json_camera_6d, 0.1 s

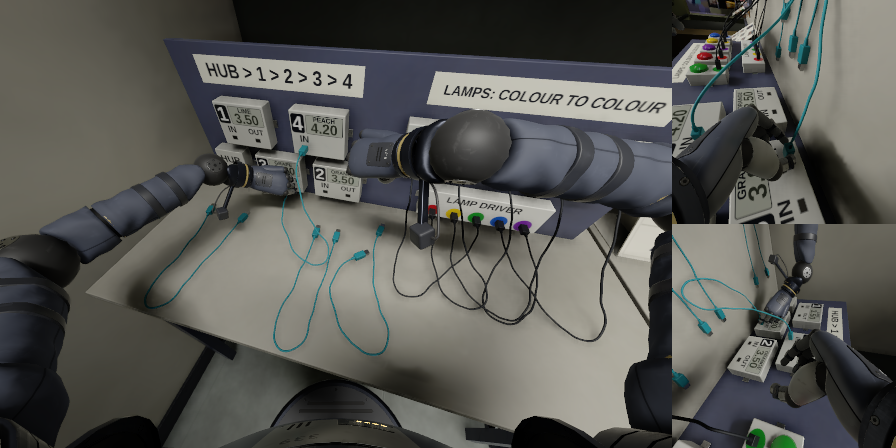R 70 -101 443, 19 -9 98, -97 -20 17, 18, tips 15 24 125, 15 70 125, 7 44 74, -10 40 66, -22 39 59. L -146 -107 687, 23 -8 97, -96 -18 21, 9, tips 15 -31 124, 15 -64 126, 6 -45 62, -10 -43 56, -22 -42 51. Base. Head 0 48. Camera 1322, 0 -67 -74
{"right": {"position": [0.070, -0.101, 0.443], "rotation": [-0.177, 0.977, 0.122, -0.966, -0.196, 0.170], "gripper": 0.018, "thumb": [0.015, 0.024, 0.125], "index": [0.015, 0.070, 0.125], "middle": [0.007, 0.044, 0.074], "ring": [-0.010, 0.040, 0.066], "little": [-0.022, 0.039, 0.059]}, "left": {"position": [-0.146, -0.107, 0.687], "rotation": [-0.158, 0.981, 0.113, -0.961, -0.179, 0.211], "gripper": 0.009, "thumb": [0.015, -0.031, 0.124], "index": [0.015, -0.064, 0.126], "middle": [0.006, -0.045, 0.062], "ring": [-0.010, -0.043, 0.056], "little": [-0.022, -0.042, 0.051]}, "base": [0.000, 0.000, 0.000], "head": [0.001, 0.838]}

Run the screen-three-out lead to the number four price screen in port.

{"right": {"position": [0.070, -0.101, 0.443], "rotation": [-0.177, 0.977, 0.122, -0.966, -0.196, 0.170], "gripper": 0.018, "thumb": [0.015, 0.024, 0.125], "index": [0.015, 0.070, 0.126], "middle": [0.007, 0.044, 0.074], "ring": [-0.010, 0.040, 0.066], "little": [-0.021, 0.039, 0.058]}, "left": {"position": [-0.146, -0.107, 0.687], "rotation": [-0.158, 0.981, 0.113, -0.961, -0.179, 0.211], "gripper": 0.013, "thumb": [0.015, -0.027, 0.124], "index": [0.015, -0.066, 0.125], "middle": [0.006, -0.045, 0.066], "ring": [-0.010, -0.042, 0.061], "little": [-0.022, -0.040, 0.055]}, "base": [0.000, 0.000, 0.000], "head": [0.000, 0.838]}
